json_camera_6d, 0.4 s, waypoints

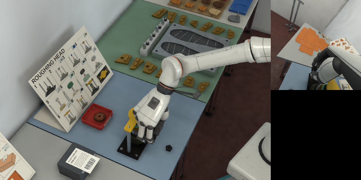R 69 176 1432, 0 68 73, -67 55 -51, 20, tips 22 46 176, 34 87 178, 9 88 178, -14 60 80, -31 59 72. Base. Camera 1350, 0 -68 -73
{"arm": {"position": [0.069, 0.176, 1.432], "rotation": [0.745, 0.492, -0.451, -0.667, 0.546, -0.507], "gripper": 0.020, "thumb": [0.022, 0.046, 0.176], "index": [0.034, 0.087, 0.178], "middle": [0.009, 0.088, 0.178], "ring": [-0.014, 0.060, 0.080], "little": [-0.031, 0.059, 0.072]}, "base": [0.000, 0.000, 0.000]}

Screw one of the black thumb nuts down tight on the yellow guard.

{"arm": {"position": [0.029, 0.127, 1.409], "rotation": [0.749, 0.484, -0.453, -0.663, 0.550, -0.509], "gripper": 0.005, "thumb": [0.023, 0.059, 0.173], "index": [0.032, 0.080, 0.176], "middle": [0.009, 0.081, 0.176], "ring": [-0.014, 0.061, 0.080], "little": [-0.030, 0.059, 0.072]}, "base": [0.000, 0.000, 0.000]}
